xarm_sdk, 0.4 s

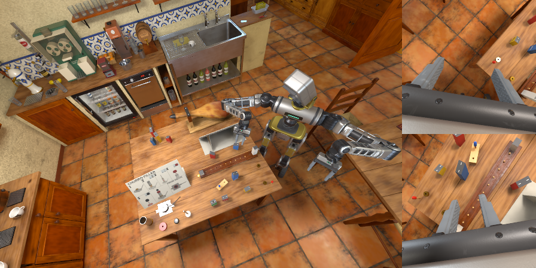R 429 -250 333, 50 7 -86, 13 -99 0, 36. L 430 247 382, 49 -7 -87, -13 -99 1, 85. Base. Camera 1006 -25 1421, -39 -39 -83, -54 83 -14
right.set_servo_cartesian([428.9, -250.5, 333.0, -179.9, -30.1, 7.6])
right.set_gripper_position(277)
left.set_servo_cartesian([430.2, 246.9, 381.7, 179.5, -29.7, -7.4])
left.set_gripper_position(659)
base.move(0.0, 0.0, 0.0)

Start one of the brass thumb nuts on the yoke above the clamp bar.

right.set_servo_cartesian([428.3, -250.3, 333.0, -179.9, -30.1, 7.6])
left.set_servo_cartesian([429.5, 246.9, 382.1, 179.5, -29.8, -7.4])
base.move(18.8, -1.1, -7.2)
